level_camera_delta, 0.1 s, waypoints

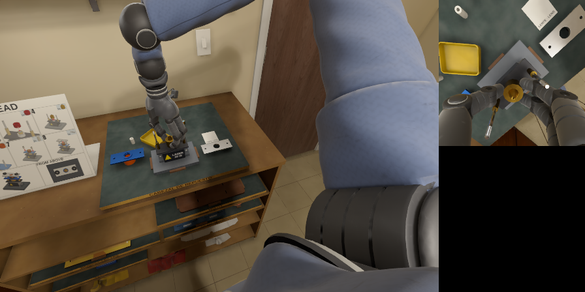R -179 464 508, 1 100 0, 87 -1 -48, 26, tips 0 -25 176, 15 23 178, -15 24 178. Base. Camera 587, 0 70 71, 100 0 0

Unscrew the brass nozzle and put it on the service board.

R500501499500552500505t500498500i500503500m500503500 B500500500
